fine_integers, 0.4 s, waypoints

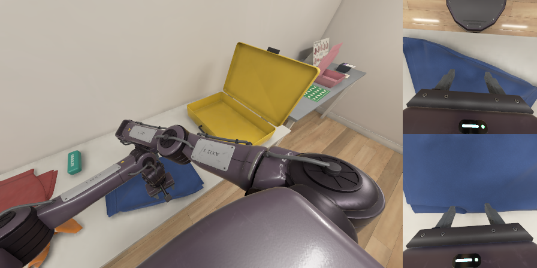R 608 -36 77, 0 0 -100, 4 100 0, 70. L 409 -30 73, 1 -1 -100, 4 100 -1, 72. Base. Head -35 48. Camera 122 -45 751, 54 -38 -75, -57 -82 0
60772,-3608,7708,687,31372,42,6978,40892,-3020,7270,612,31350,-113,7151,0,0,0,-6105,8378

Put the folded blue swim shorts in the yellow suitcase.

60027,-3530,7626,690,31378,35,6978,40209,-2855,7272,616,31351,-103,7151,461,-64,-1,-6083,8387
